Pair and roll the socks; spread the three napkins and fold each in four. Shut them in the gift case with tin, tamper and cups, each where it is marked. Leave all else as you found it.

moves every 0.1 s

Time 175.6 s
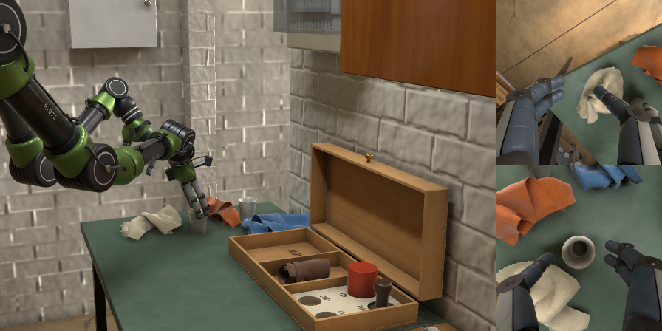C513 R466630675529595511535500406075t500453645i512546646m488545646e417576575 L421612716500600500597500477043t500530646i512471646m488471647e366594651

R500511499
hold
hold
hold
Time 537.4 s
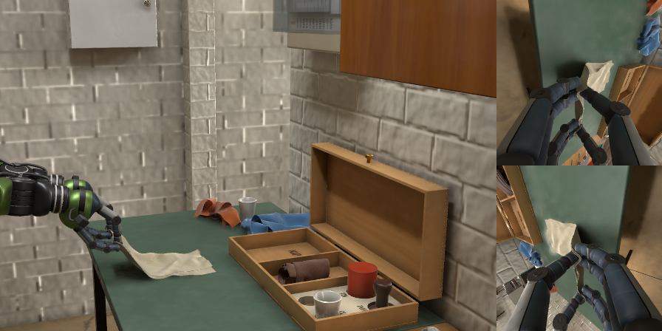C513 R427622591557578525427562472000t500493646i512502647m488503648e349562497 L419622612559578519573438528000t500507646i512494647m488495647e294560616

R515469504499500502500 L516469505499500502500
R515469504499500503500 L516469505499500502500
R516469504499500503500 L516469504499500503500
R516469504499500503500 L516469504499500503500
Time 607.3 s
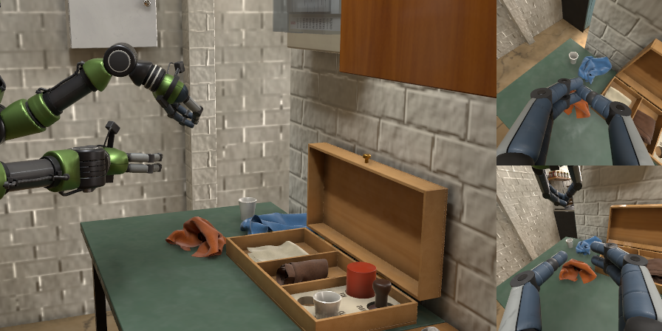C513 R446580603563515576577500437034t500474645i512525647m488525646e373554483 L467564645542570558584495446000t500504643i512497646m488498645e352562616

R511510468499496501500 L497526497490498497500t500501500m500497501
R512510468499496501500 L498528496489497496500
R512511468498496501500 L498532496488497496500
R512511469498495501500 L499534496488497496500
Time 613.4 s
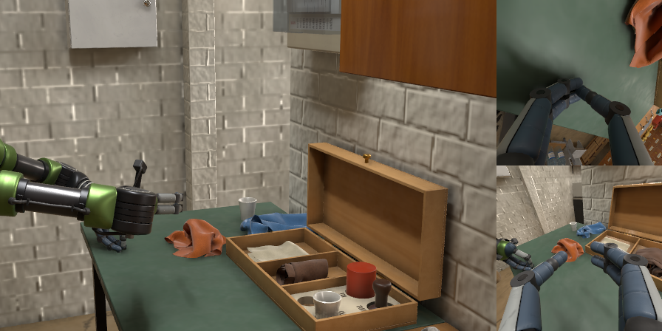C513 R457595577540521589591500459034t500474645i512525647m488525646e369559510 L419643641547586478577448464000t500503643i512496646m488496646e345559595

L473500503499500500500
L473500503
L474500504
L474500503500501500500
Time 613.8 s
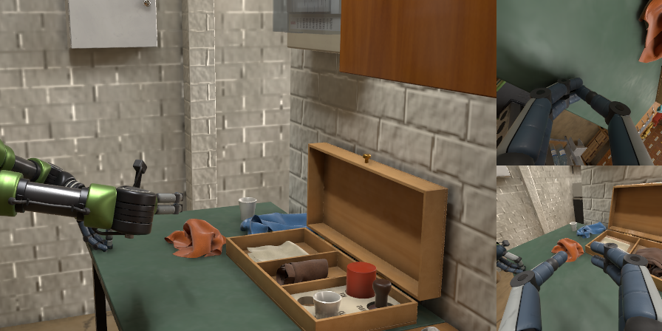C513 R457595577540521589591500459034t500474645i512525647m488525646e369559510 L410643642548585478577448464000t500503643i512496646m488496646e349558591

L475500503
L476500503500500500500i500499500m500500501
L479500503t500501500
L483500502m500499500
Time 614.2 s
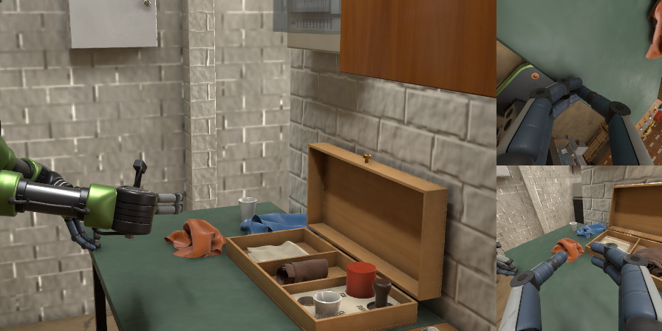C513 R457595577540521589591500459034t500474645i512525647m488525646e369558510 L403643643548585478577447464000t500503643i512496646m488497646e353558589

L488500501m500499500
L493500501
hold
L498500500
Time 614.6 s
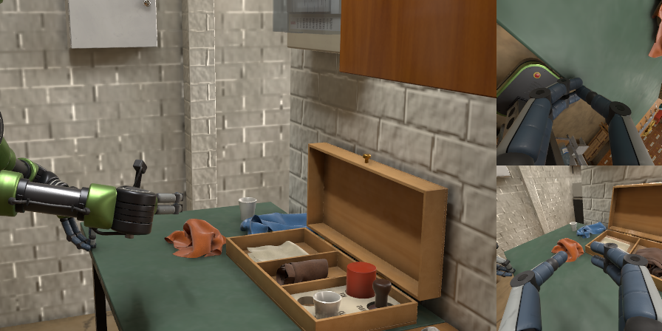C513 R457595577540521589591500459034t500474645i512525647m488525646e369559510 L400643643548585478577447464000t500503643i512496645m488496646e355558589

Lt500502501
Li500499501
hold
L500498500t500504501i500497501m500497500
L501495501t500515502i500486502m500487502
L504491503t500522502i500480501m500480501
L508487505t500526501i500478501m500475501
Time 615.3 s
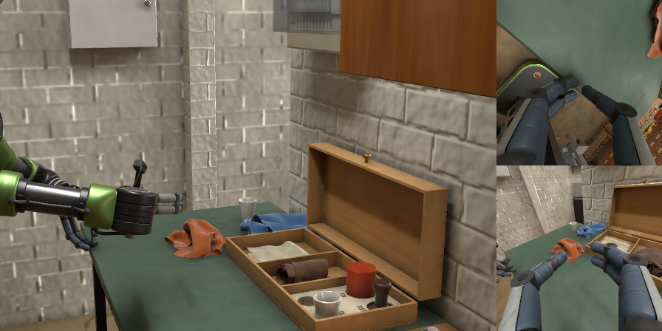C513 R457595577540521589591500459034t500474645i512525647m488525646e369559510 L401641643548585478577448464012t500516645i512487647m488486647e355558589

L514486507500500501500t500517500i500480500
L521486510501500502500i500487500m500489500
L526487511502500504500i500494499m500496499
L529487512502500505500i500499500m500500499
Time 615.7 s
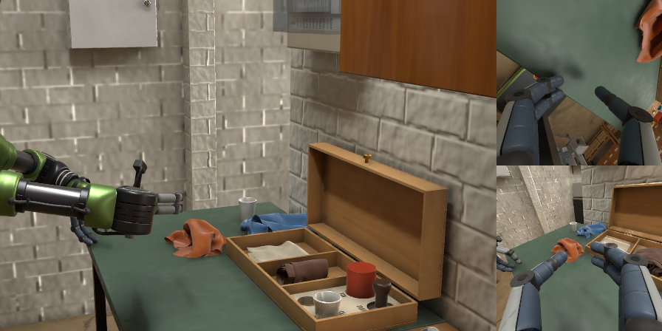C513 R457595577540521589591500459034t500474645i512525647m488525646e369559510 L407637646545587478579450463047t500532645i512469647m488469647e351558590

L530488512503500505500t500499500
L531488512503499506500
L532488508504499507500
L532488503504499508500i500501500
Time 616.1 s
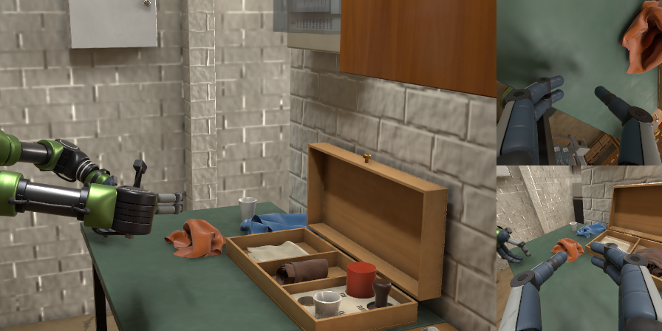C513 R457595577540521589591500459034t500474645i512525647m488525646e369559510 L417633650538591482582458462045t500532645i512469647m488469647e346559595

L533488498505500509500
L533489494505499511500
L533490491505499511500
L533490489505499512500
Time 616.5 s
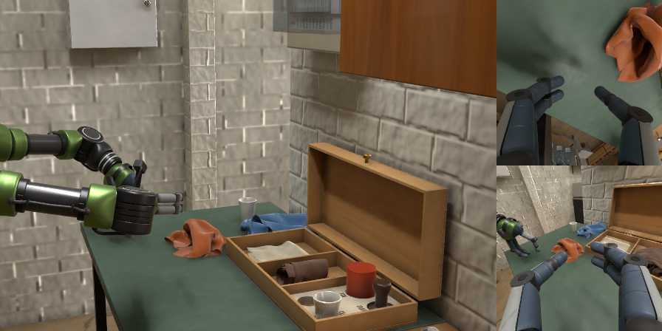C513 R457595577540521589591500459034t500474645i512525647m488525646e369559510 L428630649526596487587471461045t500532645i512470647m488469647e343560601

L533491487506499512500
L532492486506499512500
L532495485506499512500
L532498485506500512500
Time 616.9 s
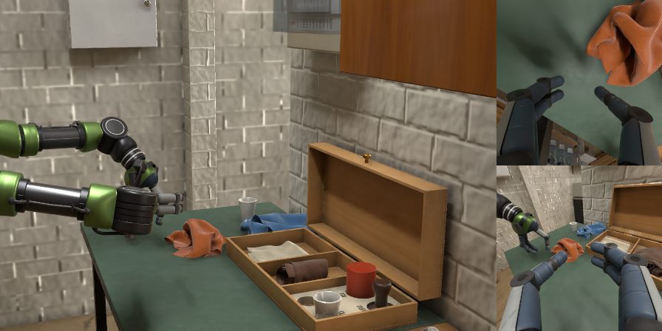C513 R457595577540521589591500459034t500474645i512525647m488525646e369559510 L439628645511599494591487460045t500532645i512470647m488469647e345561609

L532503485506500512500
L530508484505499511500
L526512485505499510500
L521513486504499508500
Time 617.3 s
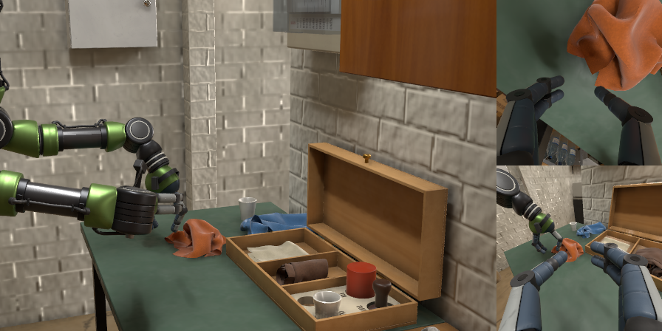C513 R458595577540521589591500459034t500474645i512525647m488525646e369558510 L449630640497600501592503460045t500532645i512470647m488469647e354562616

L515513489503500506500
L510511491502500505500
L505508494
hold
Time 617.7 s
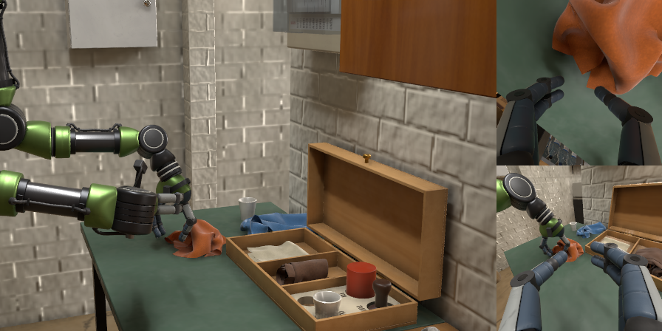C513 R458595577540521589591500459034t500474645i512525647m488525646e369558510 L453634637491599504591510461045t500532645i512470647m488469647e361562618

hold
hold
hold
L499504499
L499508499
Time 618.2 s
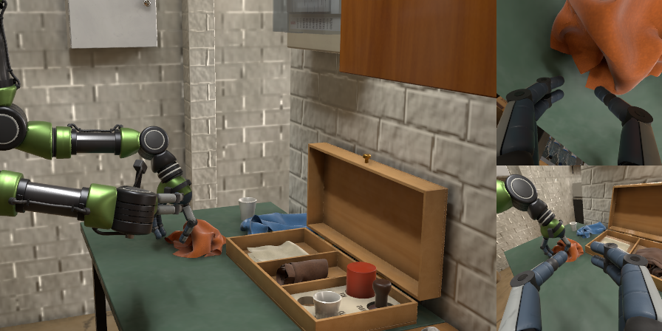C513 R458595577540521589591500459034t500474645i512525647m488525646e369559510 L453635637490599504591510461045t500532645i512470647m488469647e361562618

L499512499
L499513500
L499512500
L499510500
